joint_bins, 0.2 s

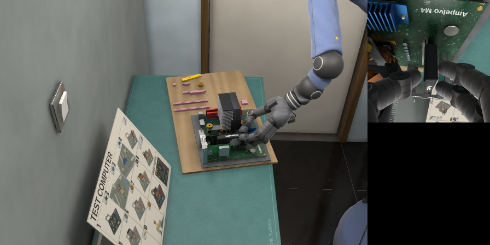R joints 128 12 -114 125 -64 -27 98, 745 98 891, 75 16 -65, -23 97 -3, 20, tips 0 -21 176, 15 22 178, -15 21 178. Torso joints 422. Base. Camera 830 1218 1939, 8 -74 -67, -100 -9 -3

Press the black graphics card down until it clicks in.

132 124 137 103 124 178 109 90 128 117 128 128 138 128 128 139 128 128 128 128 128
